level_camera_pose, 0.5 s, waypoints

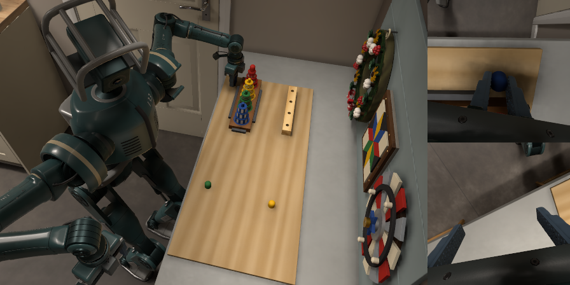R -257 881 300, 0 100 0, 47 0 88, 110. L 95 1092 1244, 0 100 0, 44 0 90, 23. Base. Camera 1121, 0 78 63, 100 0 0
R436720325500600500547500588110 L524773561500600500544500590023 B500500500

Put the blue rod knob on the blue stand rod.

L527744530500600500544500590000
